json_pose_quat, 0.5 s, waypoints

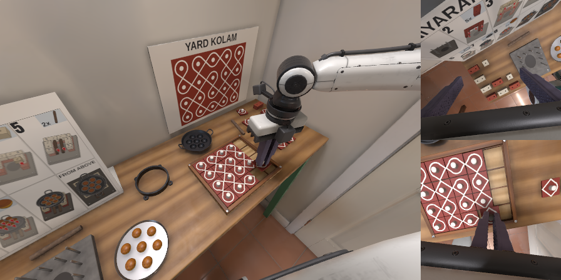R 393 -258 62, 1 0 -100, 3 -100 0, 10. L 275 430 238, 0 0 -100, 0 -100 0, 128. Base. Head -16 45. Camera 148 -22 450, 68 -19 -71, -27 -96 0
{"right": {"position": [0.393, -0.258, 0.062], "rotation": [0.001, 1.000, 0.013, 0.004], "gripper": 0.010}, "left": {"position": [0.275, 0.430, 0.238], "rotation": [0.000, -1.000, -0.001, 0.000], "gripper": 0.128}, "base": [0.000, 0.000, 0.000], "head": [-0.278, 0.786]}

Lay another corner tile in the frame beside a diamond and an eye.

{"right": {"position": [0.380, -0.250, 0.046], "rotation": [-0.002, 1.000, 0.013, 0.001], "gripper": 0.000}, "left": {"position": [0.276, 0.430, 0.238]}}
